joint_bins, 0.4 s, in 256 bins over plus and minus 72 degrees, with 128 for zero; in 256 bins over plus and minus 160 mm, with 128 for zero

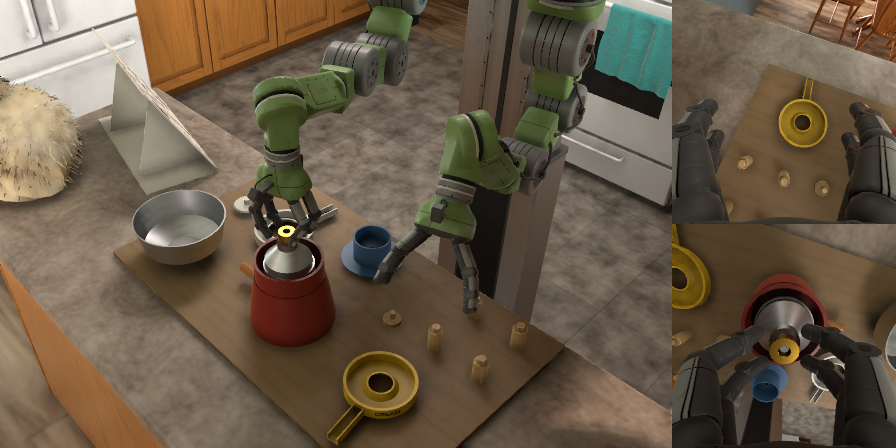R joints -23 44 53 15 125 140 -137, 622 34 229, 4 1 -100, 28 -96 0, 36, tips 18 -27 146, 18 25 146, -18 26 146, -18 -25 146. L joints 11 -20 76 79 136 117 -123, 573 321 246, 61 21 -77, 34 -94 0, 126, tips 18 74 147, 18 -75 146, -18 -75 146, -18 74 146. Torso joints 795. Base. Camera 1249 840 1057, -53 -57 -63, -72 69 -1

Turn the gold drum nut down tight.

128 132 125 125 127 129 127 67 128 130 128 128 126 128 128 126 128 128 130 128 128 128 128 128 128 128 128 255 128 128 128 128 128 128 128 128 128 128 128 128 128 128 128 128
